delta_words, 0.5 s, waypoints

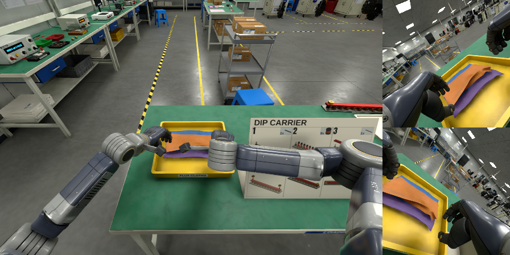R 96 496 402, 10 97 21, 15 -22 96, 31, tips 15 24 124, 21 70 125, 4 70 125, -13 70 122, -27 72 109. L -101 511 440, 24 94 23, -28 30 -91, 32, tips 15 -23 124, 21 -70 125, 4 -69 125, -12 -71 121, -27 -73 109. Base. Head 0 43. Camera 613, 0 68 73, 100 0 0

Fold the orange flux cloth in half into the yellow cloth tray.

R right 15 up 42 near 92 tipnear 5 ccw 9 tipleft 3t500500500i500500500m500500500r500500500l500500500 L left 15 up 28 near 20 ccw 4 tipleft 3 close 1t500500500i500500500m500499501r500500500l500500500 B500500500 E501500
